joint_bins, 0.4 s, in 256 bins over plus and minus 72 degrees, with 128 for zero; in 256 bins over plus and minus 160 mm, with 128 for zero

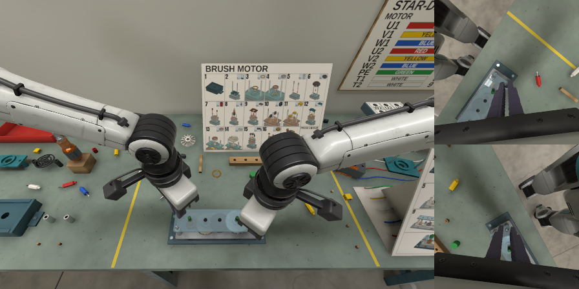R joints 93 31 -106 129 83 -77 -133, 302 -94 74, 0 0 -100, -78 63 0, 17. L joints 105 28 -118 122 91 -66 -135, 341 97 72, -1 1 -100, 71 71 0, 8. Torso joints 388. Base. Head 0 48. Camera 149 0 535, 67 0 -74, 0 -100 0

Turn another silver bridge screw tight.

128 128 128 128 128 128 123 0 128 129 128 128 128 128 123 45 128 128 128 128 128 128
